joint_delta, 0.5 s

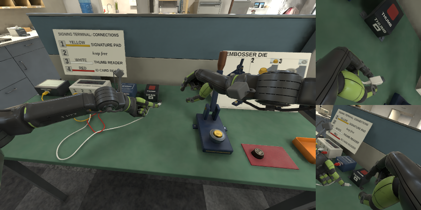R joints 134 52 -123 125 -126 18 -100, 468 -55 215, 26 52 -81, 75 43 51, 15, tips 14 25 124, 15 68 125, 7 43 74, -10 41 66, -21 39 60. L joints 85 50 -85 114 -116 48 -29, 534 64 96, 27 -91 -31, -60 -41 69, 6, tips 14 -30 125, 16 -57 126, 6 -45 63, -10 -43 56, -22 -42 51. Torso joints 272. Base. Head 5 39. Camera 107 8 452, 77 7 -63, 9 -100 0

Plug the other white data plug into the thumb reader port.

R647600467527893545149499t500500500i500500500m500499499r500500499l500500500 L542421459533322720700494t502484495i501515495m500500500r500501500l500500500 T499 B500500500 E500500
